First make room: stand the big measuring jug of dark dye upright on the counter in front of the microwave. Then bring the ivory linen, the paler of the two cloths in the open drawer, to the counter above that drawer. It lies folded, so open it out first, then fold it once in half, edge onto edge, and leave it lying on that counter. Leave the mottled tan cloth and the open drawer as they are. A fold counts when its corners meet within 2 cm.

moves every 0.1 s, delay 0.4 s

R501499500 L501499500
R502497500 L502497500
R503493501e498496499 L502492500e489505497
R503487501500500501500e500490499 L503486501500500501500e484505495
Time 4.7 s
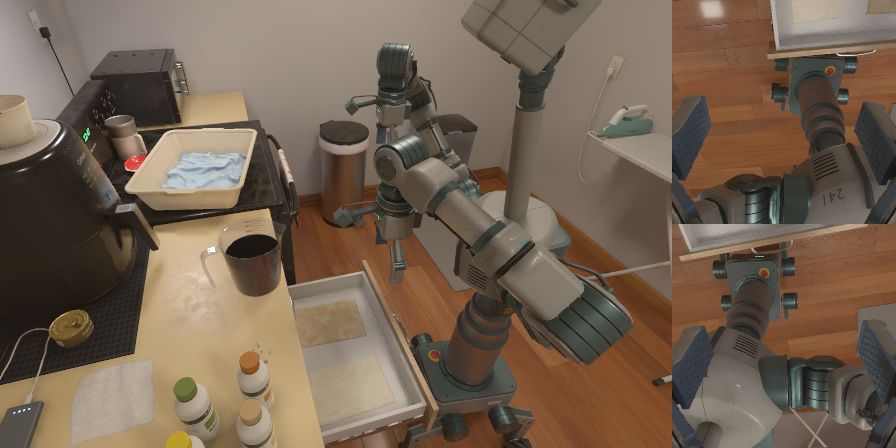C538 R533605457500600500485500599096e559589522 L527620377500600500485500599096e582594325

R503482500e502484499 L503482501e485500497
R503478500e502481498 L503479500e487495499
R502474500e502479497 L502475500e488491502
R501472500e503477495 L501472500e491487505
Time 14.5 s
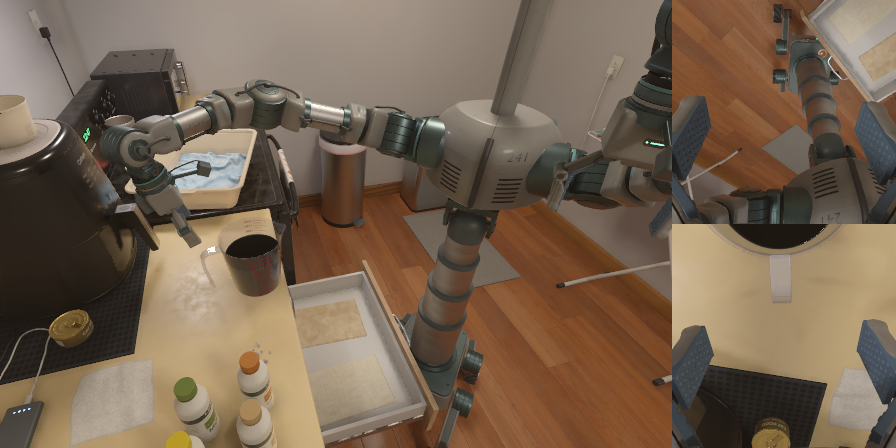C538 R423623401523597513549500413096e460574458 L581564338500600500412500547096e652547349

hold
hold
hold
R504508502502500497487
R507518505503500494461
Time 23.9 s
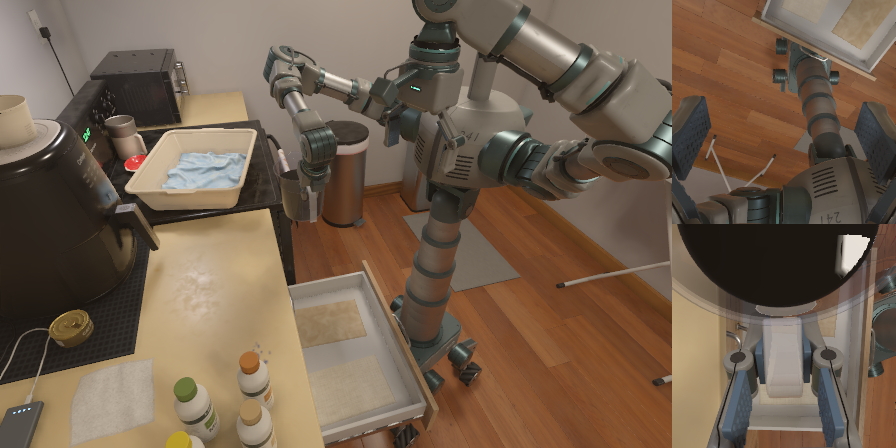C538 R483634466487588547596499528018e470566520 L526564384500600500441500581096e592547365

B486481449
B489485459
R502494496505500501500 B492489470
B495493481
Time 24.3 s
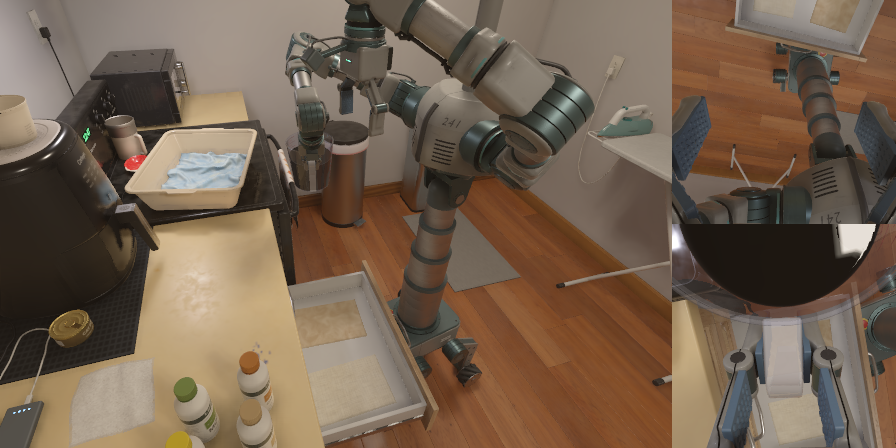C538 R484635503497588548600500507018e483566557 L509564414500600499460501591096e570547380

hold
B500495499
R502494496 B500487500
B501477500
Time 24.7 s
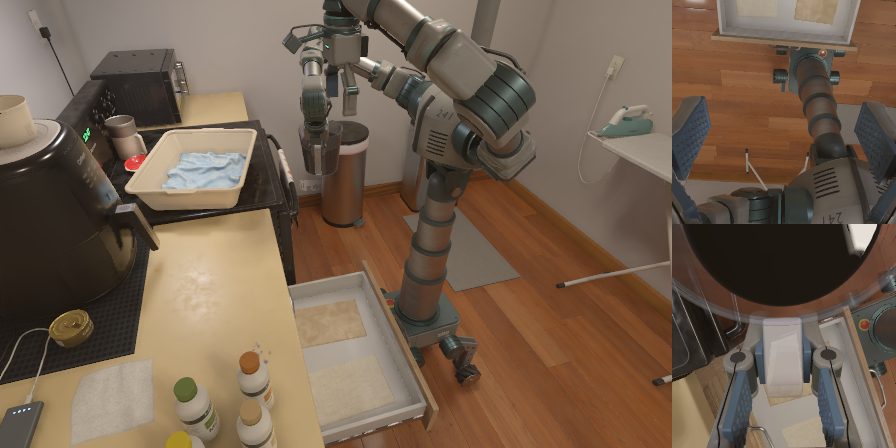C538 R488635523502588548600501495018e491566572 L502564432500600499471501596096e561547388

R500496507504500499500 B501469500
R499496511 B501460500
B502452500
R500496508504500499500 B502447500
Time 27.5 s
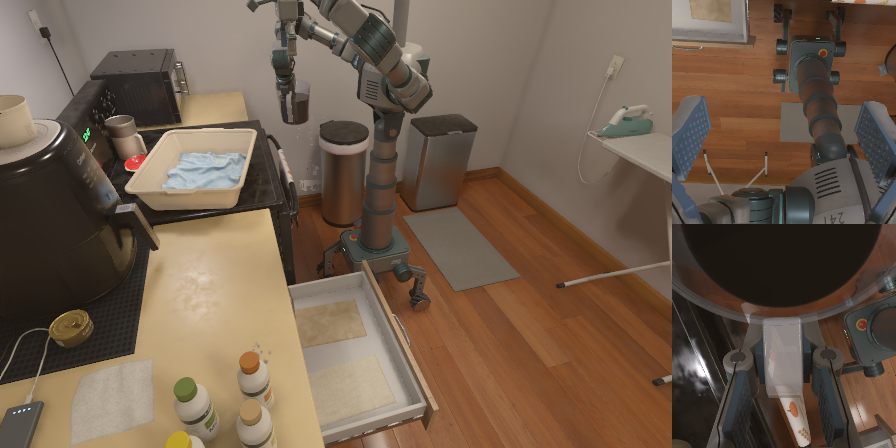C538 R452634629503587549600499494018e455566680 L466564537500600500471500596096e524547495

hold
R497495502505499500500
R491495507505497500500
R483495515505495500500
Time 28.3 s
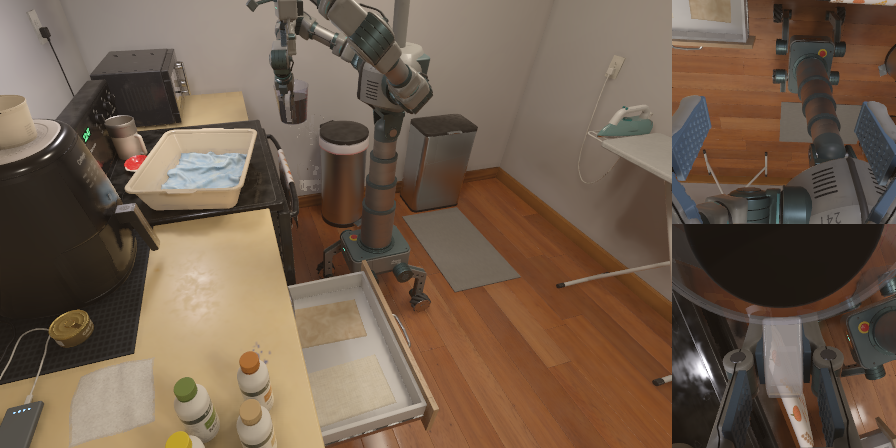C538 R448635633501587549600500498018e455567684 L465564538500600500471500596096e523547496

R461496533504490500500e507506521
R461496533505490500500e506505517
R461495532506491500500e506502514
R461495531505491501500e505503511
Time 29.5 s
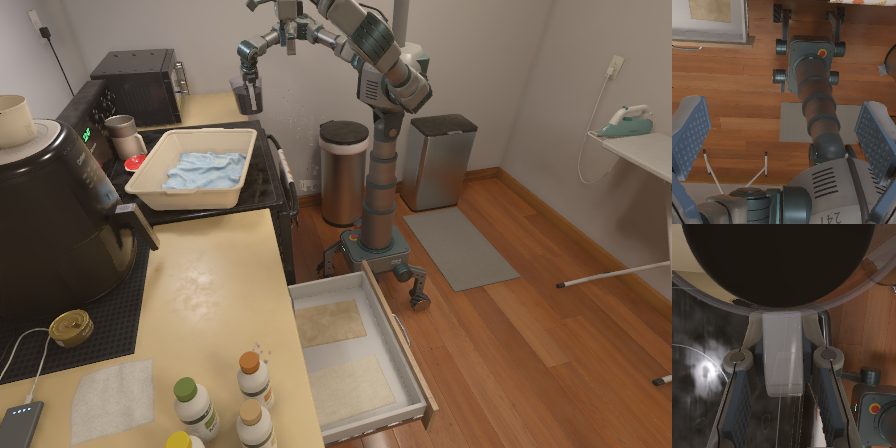C538 R396639675481588544590498543018e463578708 L465564539500600500471500596096e524547496

R463495528505490503500e493506489
R469498523504492503500e492508487
R476502518504494503500e491512486
R484505511e492510489 Le496503504
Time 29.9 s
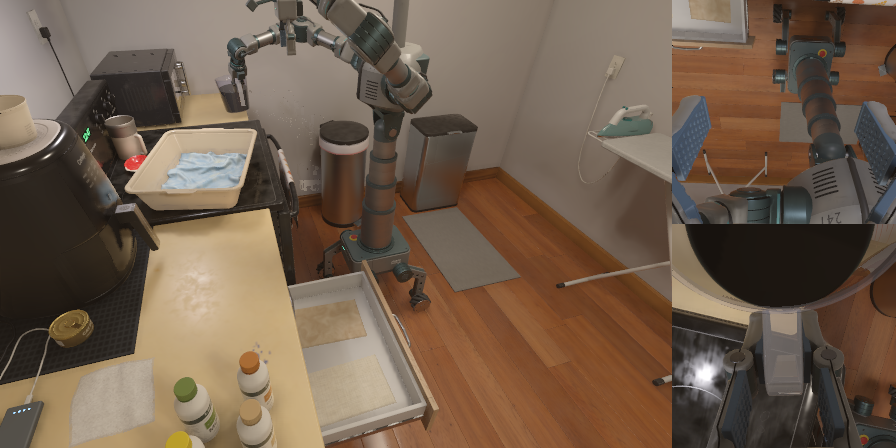C538 R378640690475588540583497556018e461581707 L465564539500600500471500596096e524546495

R491506506504499504500e494508492 Le495501504
R496506501502499502500e495507493 Le496500503
R499508500e495507494 Le496501503
R500508500e496506495 Le497501503
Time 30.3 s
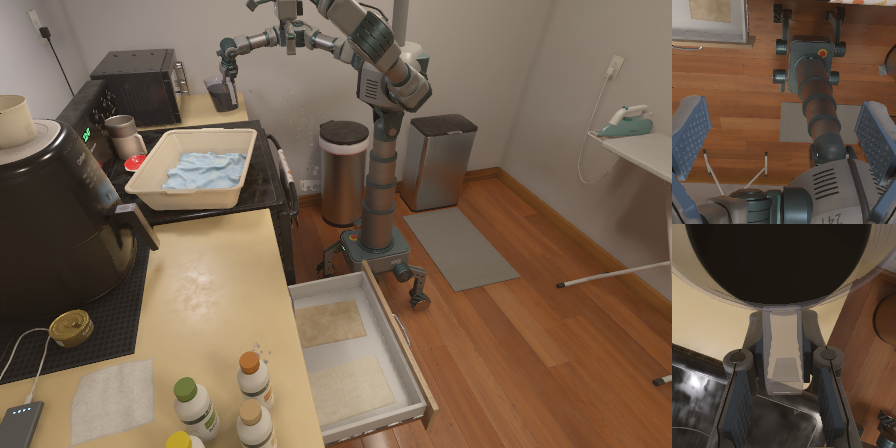C538 R365644700472588537576497565018e458585703 L465564539500600500471500596096e524547495

R500505501e497505496 Le496501503
R500502500499500498500e498504496 Le496502502
Re498500497
Re499499498
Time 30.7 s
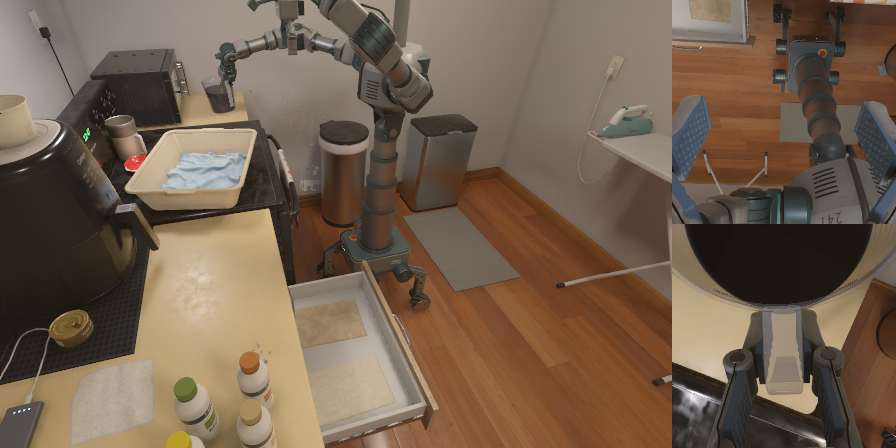C538 R364647701468586540576498565018e457587702 L466564538500600500471500596096e524547496

Re499499499
Re500499499
Re500499499
R501502500495499500523e498501498
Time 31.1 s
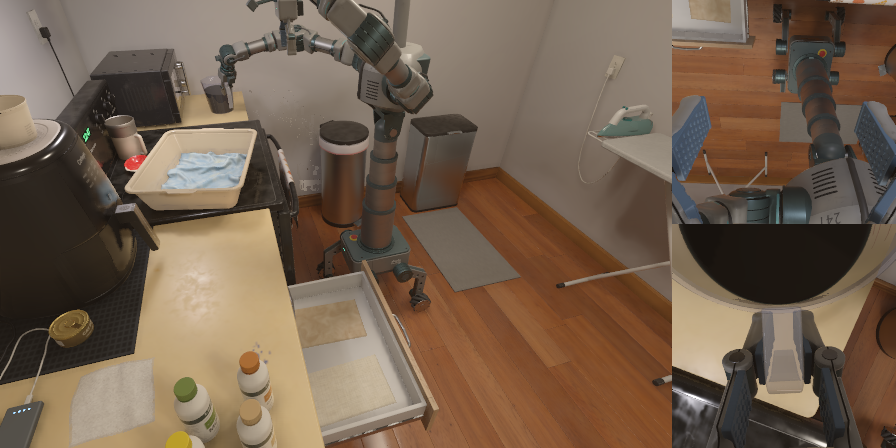C538 R363649701469586540576497565017e457588701 L465564539500600500471500596096e523547496

hold
hold
hold
hold
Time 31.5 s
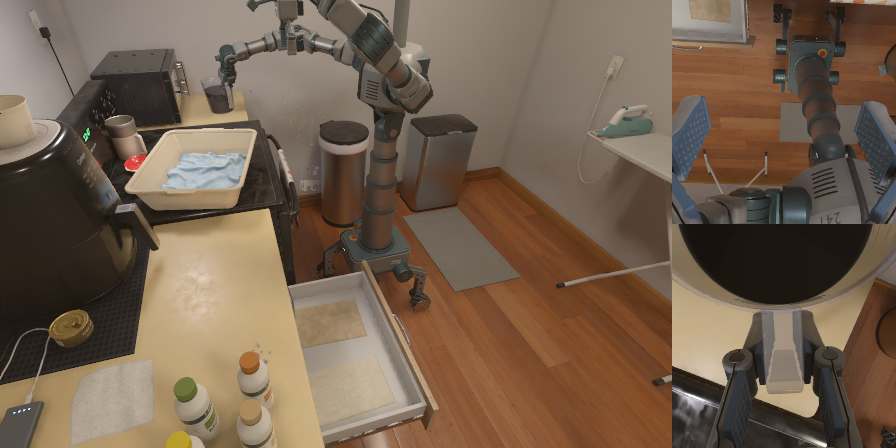C538 R363649701469587539576498565017e457588702 L465564539500600500471500596096e523547496

R505494496
R508488493
R512479490
R516472485
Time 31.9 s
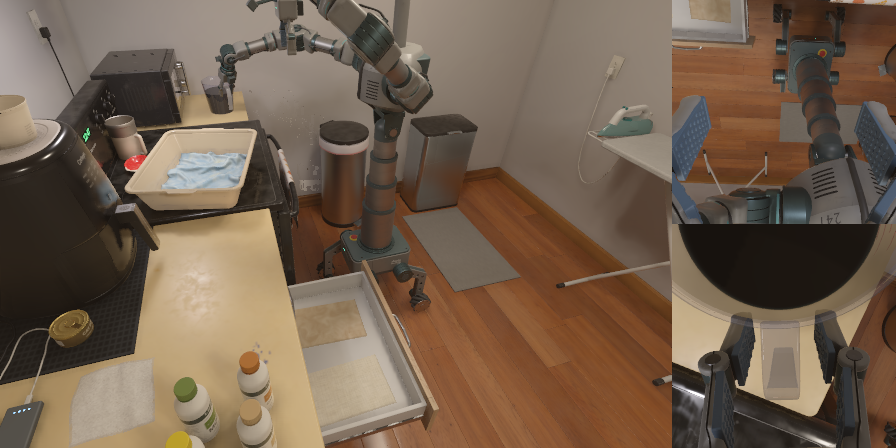C538 R363650702469588536575500566042e457588702 L465564539500600500471500596096e523547496

R523472476
R530477467500499500500
R536485461499493499500
R540493457499487499497
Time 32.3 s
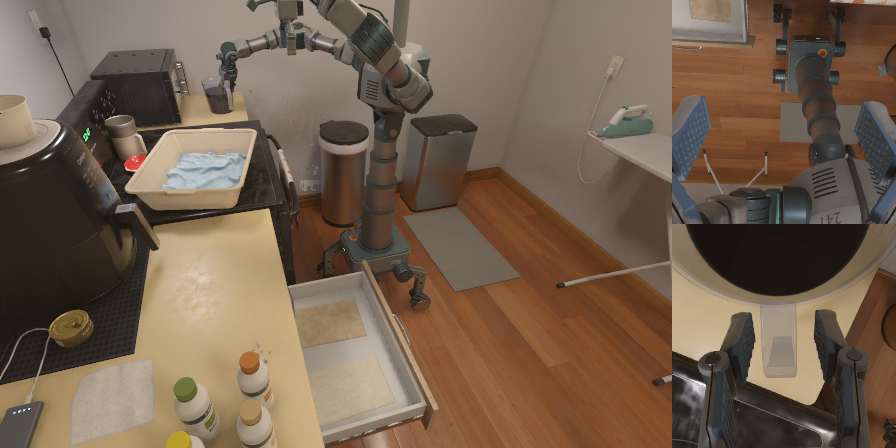C538 R366644699469588536575500566042e460583705 L465564539500600500471500596096e523547496

R541499456499483499500e511497513
R542502456499480498500e510497511
R543504455498479498500e508499509
R543504455498479498500e505499505
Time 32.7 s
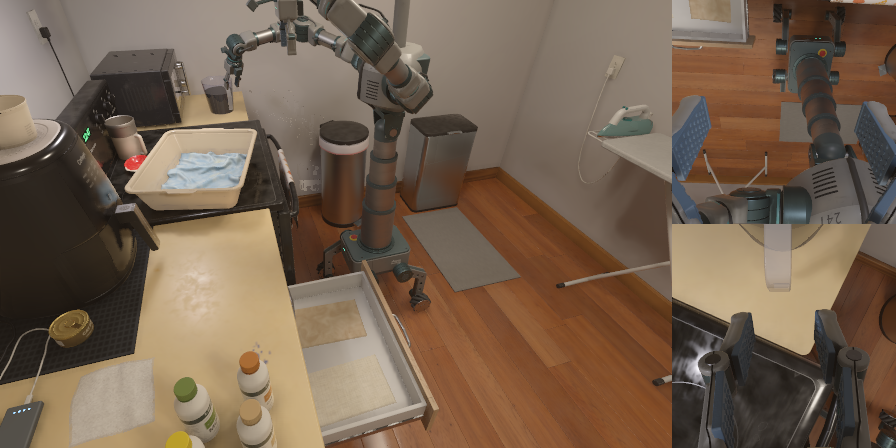C538 R380636684466588533570501572042e465579712 L465564538500600500471500596096e523547496

R543503455499479498500
R543504454499479498500
R543503454498479499497
R544503454498479499500
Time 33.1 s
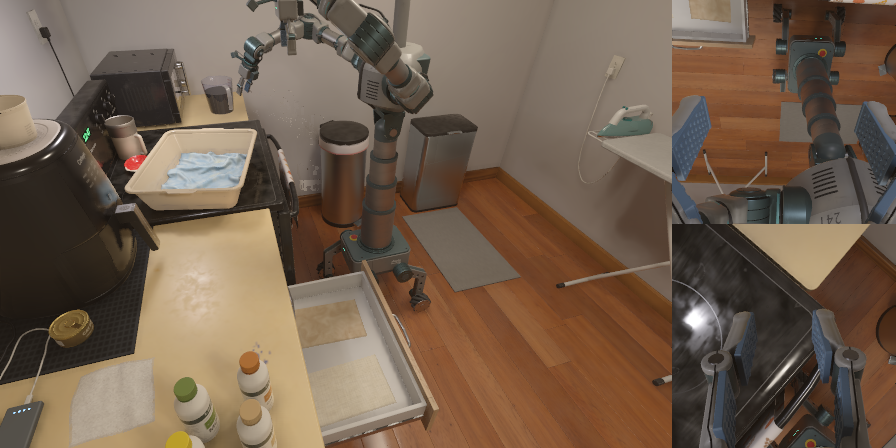C538 R398637666459589520546501589039e470578717 L465564539500600500471500596096e523547496

R544504454498479498500e493495491
R543504454499479498500e489493485
R543503454499478499500e488492483
R542503456498479499500
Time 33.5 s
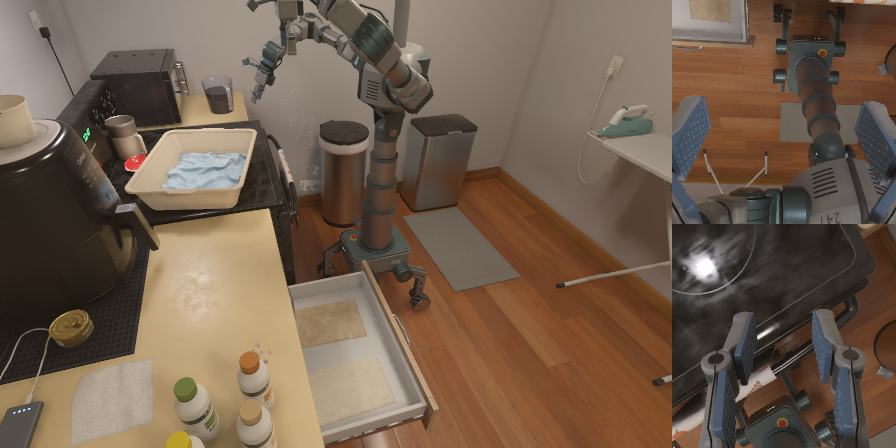C538 R416639647455589506517502599036e469578716 L465564539500600500471500596096e523547496

R535503464498483498500
R526502474499488498497
R515501485499493499500
hold
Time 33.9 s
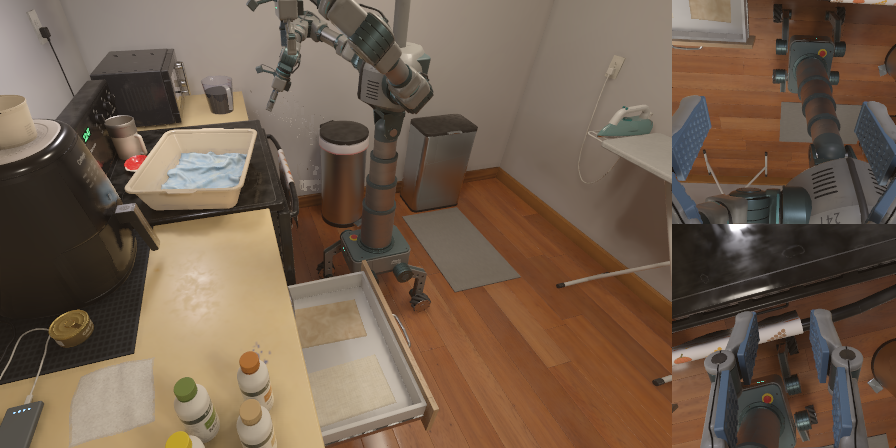C538 R434641628456590491485503599036e465575709 L465564539500600500471500596096e523547496

hold
hold
hold
hold
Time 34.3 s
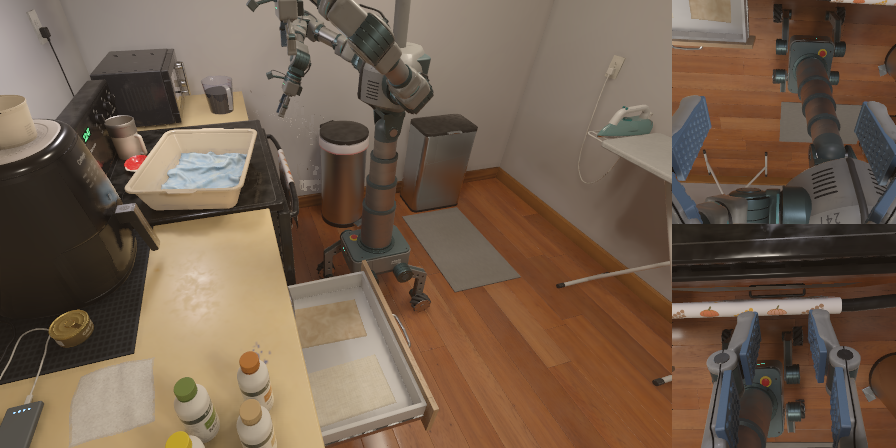C538 R443642619460590483471504596033e462574705 L465564538500600500471500596096e523547496

hold
hold
R500499501
hold
hold
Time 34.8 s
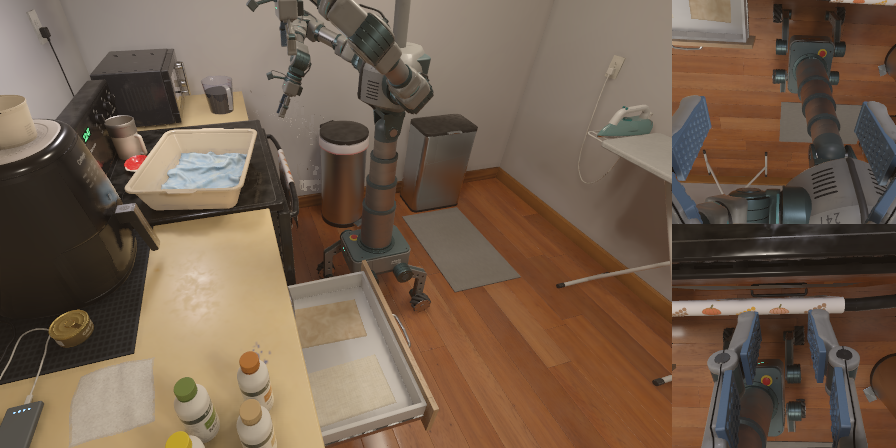C538 R443642619460590483471505595033e462574705 L465564538500600500471500596096e523547496

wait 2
B500505500
B500512500
R502498498 B501520499
B501526499
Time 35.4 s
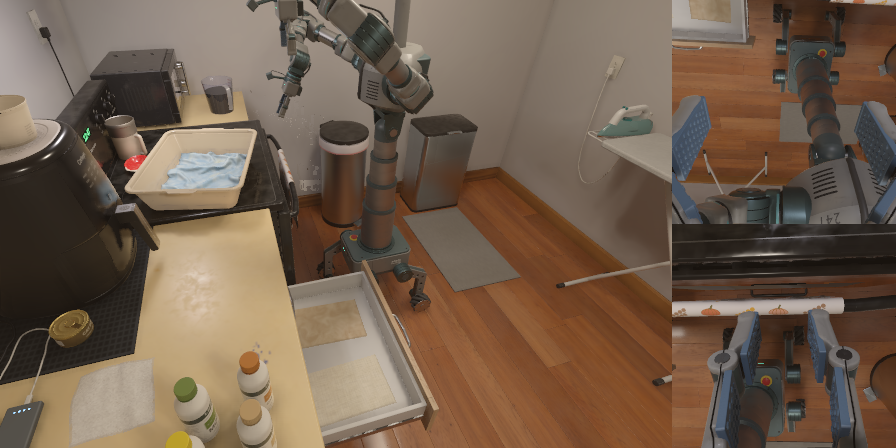C538 R443642619460590483471505595033e462574706 L465564538500600500471500596096e523547496

B501532499
B501537499
B501543499
B501548499
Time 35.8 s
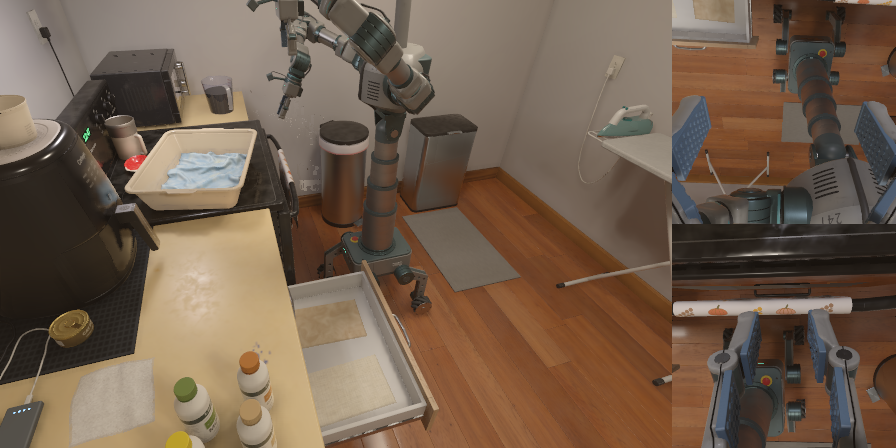C538 R445643613460590483471506595033e464574697 L467563533500600499471501596096e525547488

B502552499
B502556499
B502560499
B502564498
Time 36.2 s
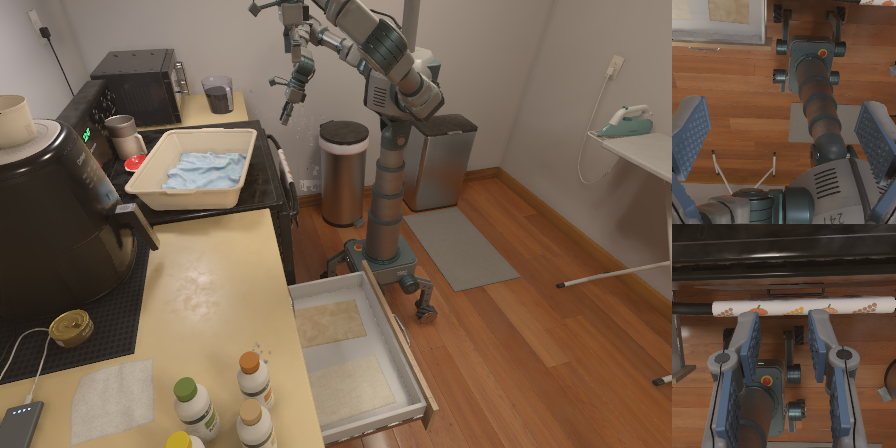C538 R450642595460590483471505596033e469574679 L472564514500600500472500596096e530548470

B502566498
B502569499
B502570499
B502571498
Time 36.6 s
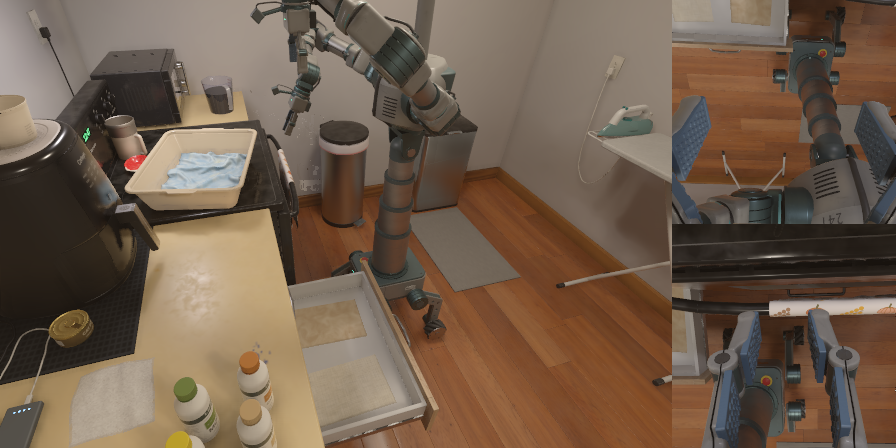C538 R457642570460590483471505596033e476574655 L478564489500600500472500596096e536547445

B502573498
B502573498
B502572499
B502570499
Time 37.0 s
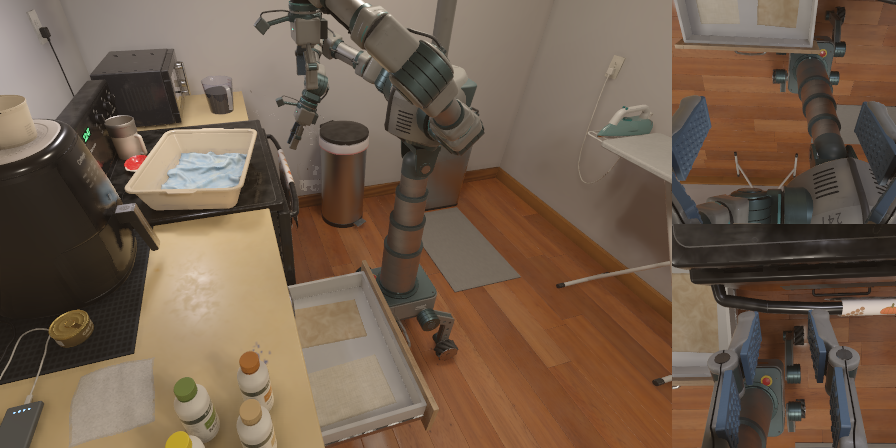C538 R465642540460590484472505596033e485574626 L486564459500600500473500596096e543547416

B502569498
B502567498
B502564499
B502561499
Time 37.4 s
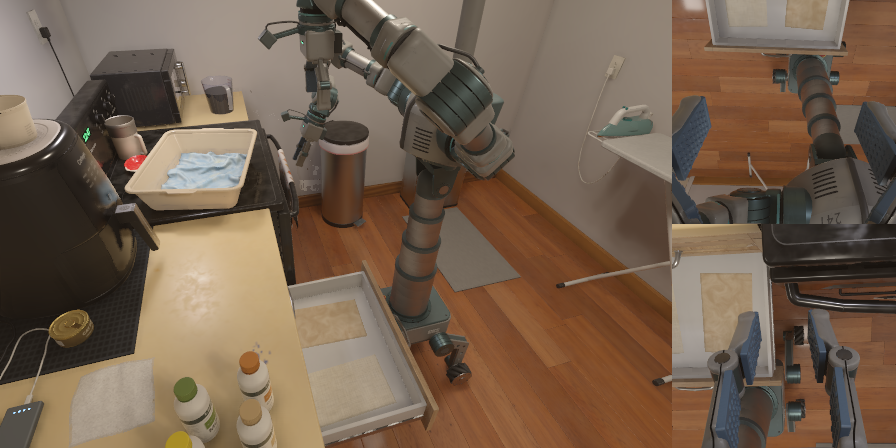C538 R473642510460590484472505596033e493574596 L494564429500600500473500596096e550547386

B502556499
B502552499
B501546499
R500499504500500500500 B501541499
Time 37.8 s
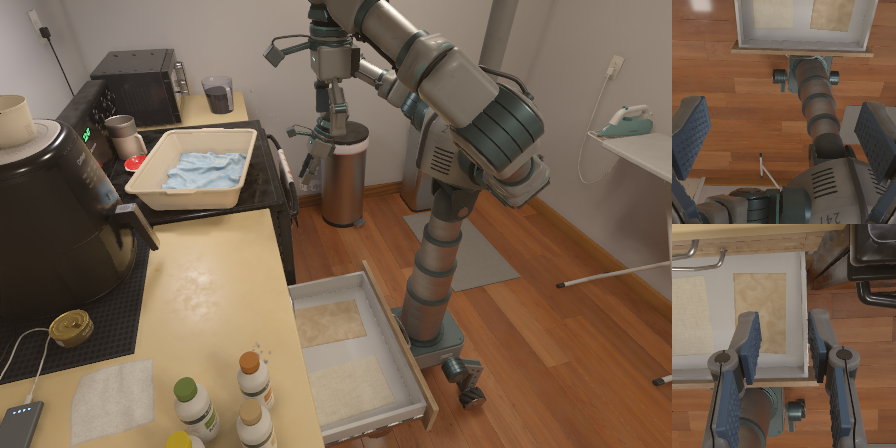C538 R480642483460590484473505596033e501574570 L500564402500600500473500596096e556547358

B501536499
B501531499
B501525499
R501499502 B501518500
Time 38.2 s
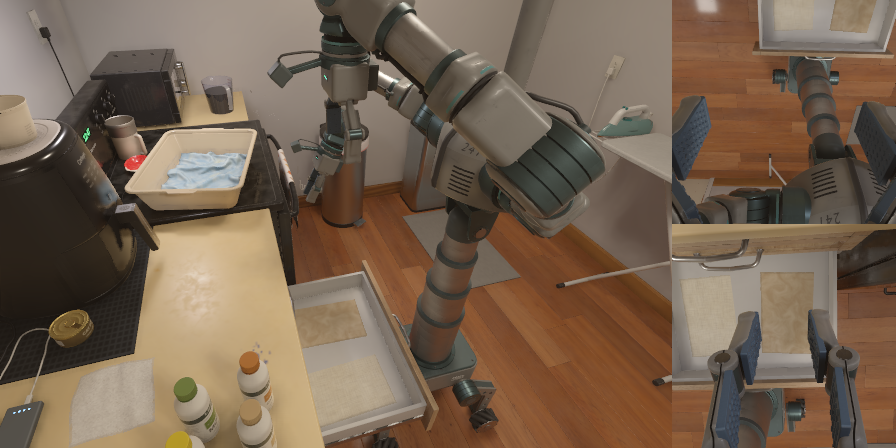C538 R485642462459590485473504596033e506574550 L505564381500600500474500596096e561547338

B500511500
B500505500
hold
hold
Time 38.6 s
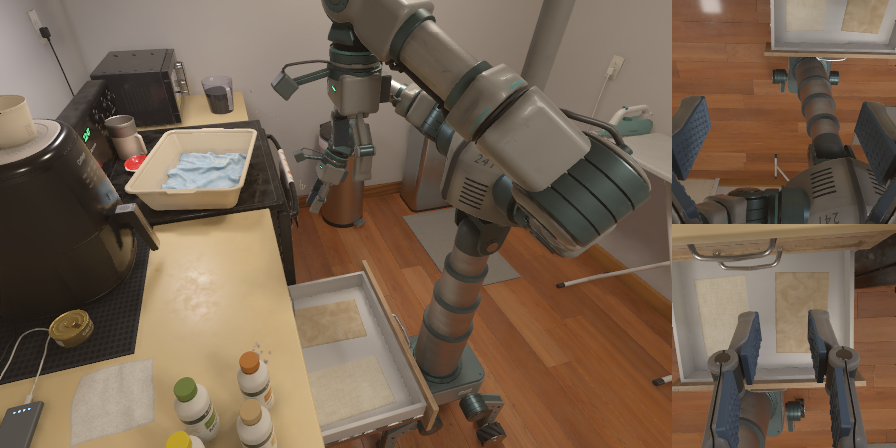C538 R487642452459590485473504596033e509574539 L507564370500600500474500597096e563547328

hold
hold
hold
L502499498
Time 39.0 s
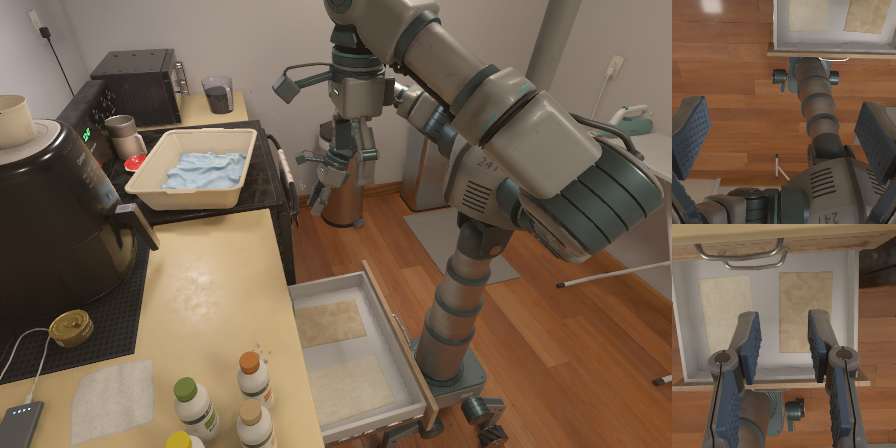C538 R487642452460590485473504596033e509575538 L508564370500600500474500597096e563547327

R501501499e498508501 L502501499
R501506500e497520502 L501506500e498507501
R501511501e496530503 L501512500e498513501
R501516500e496535502 L501516501e497519501
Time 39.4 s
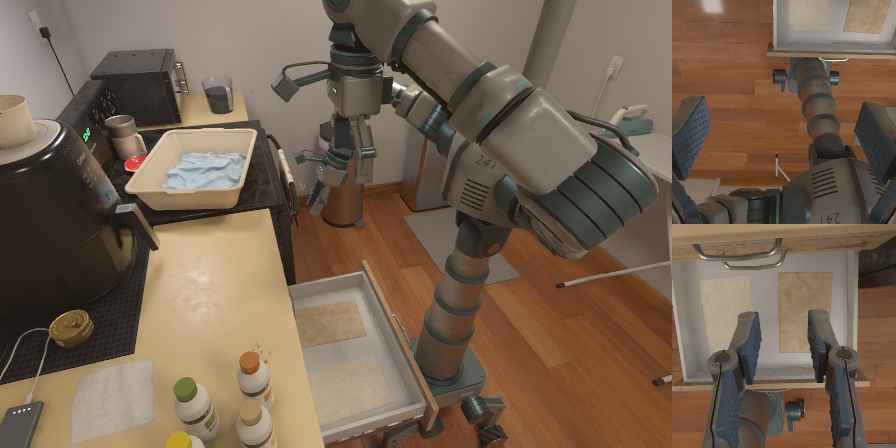C538 R487642452460590484473505596033e509574537 L507564370500600500474500597096e564547326

R501522500e495539502 L501521500e497523500
R501525500500500500500e495540501 L501525500e497525498
R501526500e495539501 L501526500e496525498
R501523500e496536500 L501523500e496523499
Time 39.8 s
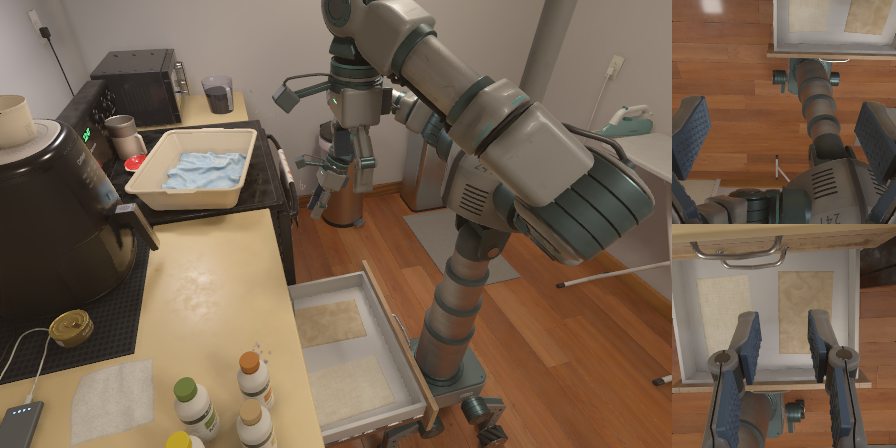C538 R487648451460590485473505596033e508586538 L507569370500600500474500597096e564552326

R502522500e496533500 L501521500e496523499
R501518500500500500500e496529500 L501518500e496521500
R501518500e496529500 L502519500e497521500
R501520500e496530499 L502520500e496522499
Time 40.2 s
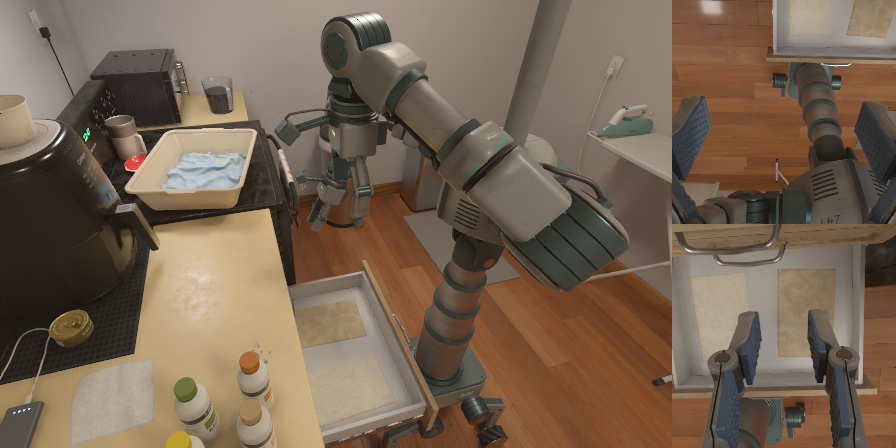C538 R487659452460590485473505596033e506603539 L507581370500600500474500597096e563563325

R501520499e496530499 L501520499500500499500e496522499
R501520500e496531499 L501520499e496521499
R501518500e496528499 L501518500e496520499
R502517500e496527499 L501517500e496520499
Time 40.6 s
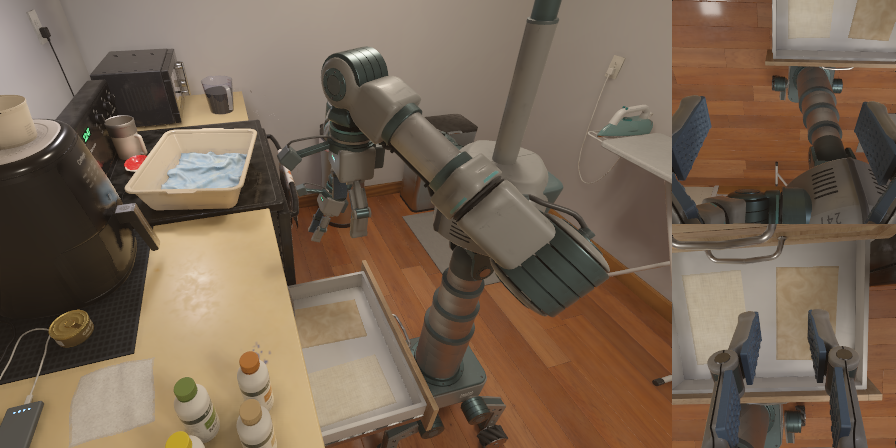C538 R487670452460590485473505596033e504615539 L507591370500600500474500597096e562572324

R502517500e495528499 L502517500e496521499
R501520499e495531499 L502519500e496522498
R501519499e495531498 L501519500e496521498
R501517500e495530498 L501518500e496520498
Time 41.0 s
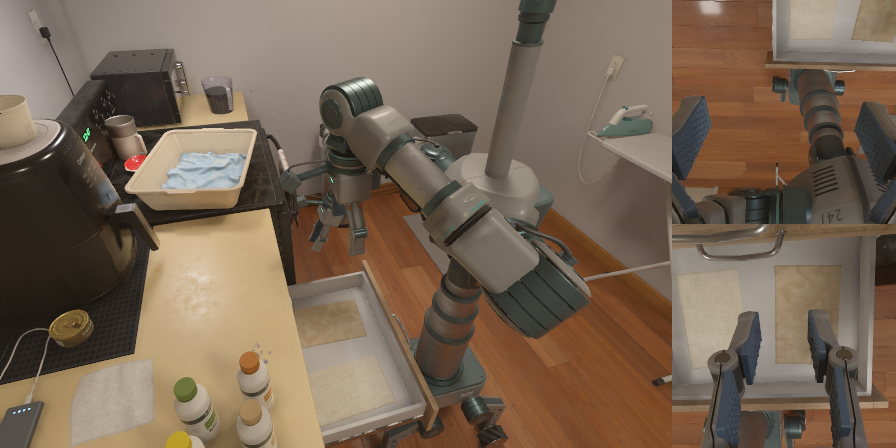C538 R487677452460590485473505596033e503628539 L507599370501600500474500597096e561581323

R501516500e495529499 L502516500e496520498
R502515500e495530498 L503514500e496519499
R501509499e494527497 L503509500500500501500e497516501
R501503499e496519498 L503503500
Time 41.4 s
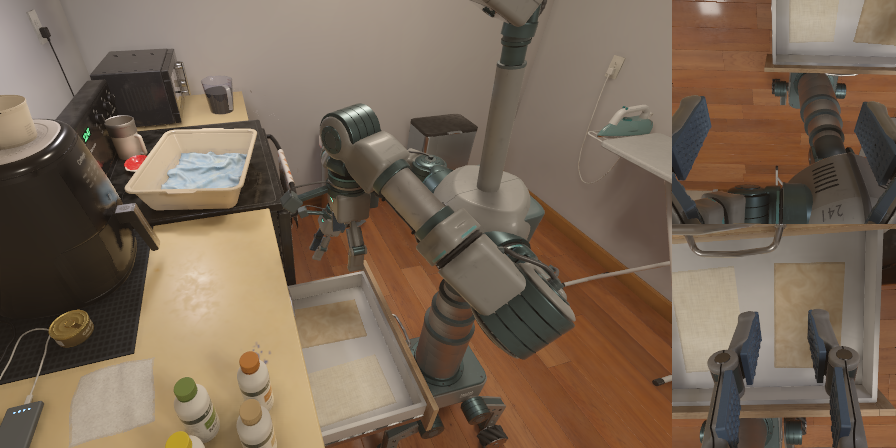C538 R487686452460590485473504596033e501641539 L507608370501600500474500597096e560590322

Re498509498 L503499501
hold
hold
hold
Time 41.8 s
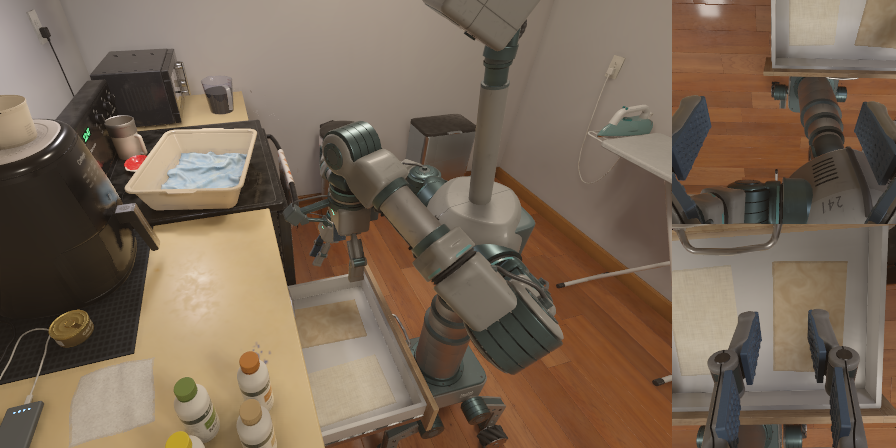C538 R487691451460590485473505596033e499652538 L507612370500600500474500597096e560596322

R500501499 L501502499500499500496
R501508492 L503512498500496500500e507499496
R502518483 L505526497499492501489e511501491
R501530473501499501500 L507542496498487502500e510509484
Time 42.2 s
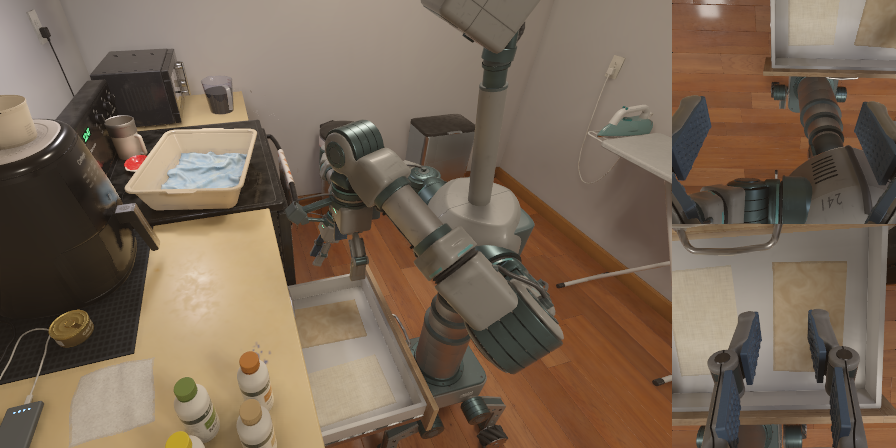C538 R487691451460590485473504596033e499652538 L508612370500600500474500597096e560596322

R500538466501498501500 L508554495498483502489e507516481
R501542462501498500500 L509559494498481501500e506518482
R501542462501499500500 L510559495498481501490e504518485
R501542462501499501500 L510559496497481502500e501518487
